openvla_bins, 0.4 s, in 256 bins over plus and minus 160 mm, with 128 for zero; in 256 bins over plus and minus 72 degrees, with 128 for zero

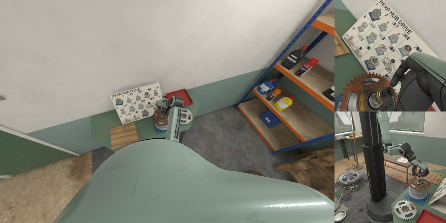R -38 3 932, 0 54 84, -66 -63 41, 14, tips 23 33 129, 23 78 130, 8 53 78, -13 50 69. Base. Head -14 58. Camera 993, 0 -53 -84

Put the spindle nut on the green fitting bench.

129 129 127 128 156 172 27 128 129 128 128 128 128 128 127 134 128 127 133 128 128 128 128 128
